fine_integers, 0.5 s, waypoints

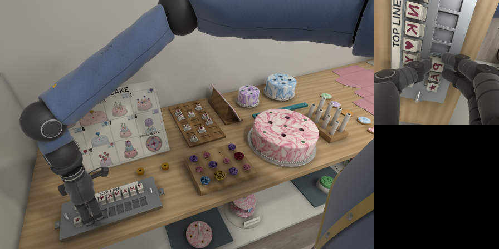R 727 131 901, -1 0 -100, -89 46 1, 15, tips 0 -19 177, 15 17 178, -15 19 178. Camera 244 271 1563, 46 -62 -64, -82 -57 -3
72693,13106,90100,16374,-26775,-85,1499,0,-1940,17665,1517,1683,17800,-1517,1936,17833

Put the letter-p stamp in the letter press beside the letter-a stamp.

72666,13029,89417,16363,-26779,-89,0,0,-1521,17538,1517,1549,17752,-1517,1420,17650
